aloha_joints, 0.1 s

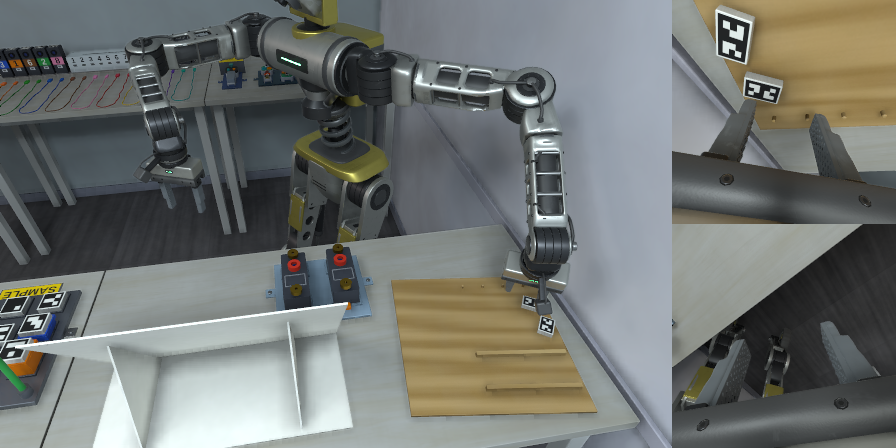R joints 89 17 -99 90 -91 81 -139, 440 -20 161, 0 0 -100, 55 -84 0, 68. L joints 82 117 -121 80 95 -76 -14, 18 636 68, -35 -16 -92, 42 -91 -1, 52. Torso joints 468. Base. Camera 726 843 772, -51 -58 -63, -74 67 -2
[1.438, 2.042, -2.108, 1.390, 1.657, -1.318, -0.244, 0.47, 1.559, 0.288, -1.726, 1.574, -1.584, 1.411, -2.434, 0.62, 0.468, 0.000, 0.000, 0.000]

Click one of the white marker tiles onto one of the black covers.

[1.472, 1.979, -2.198, 1.248, 1.702, -1.299, -0.365, 0.47, 1.559, 0.288, -1.726, 1.574, -1.583, 1.412, -2.434, 0.62, 0.468, 0.000, 0.000, 0.000]
